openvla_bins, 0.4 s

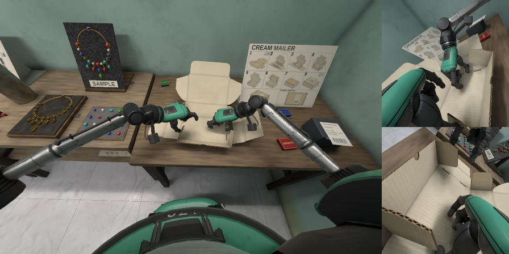R 137 12 633, -4 57 82, -98 -18 7, 39, tips 15 8 109, 15 82 112, 7 44 74, -10 40 66, -21 39 59. L -14 -11 535, 34 40 85, -82 56 7, 49, tips 14 -3 124, 15 -90 125, 6 -44 74, -10 -40 66, -22 -40 60. Base. Head -7 49. Camera 525, 1 -58 -82

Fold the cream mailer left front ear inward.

128 128 128 128 128 128 127 128 128 128 128 128 128 128 128 128 128 128 128 128 128 128 153 157 141 110 94 128 125 128 127 128 128 128 128 128 128 128 128 128 128 128 128 128 128 128 128 128 128
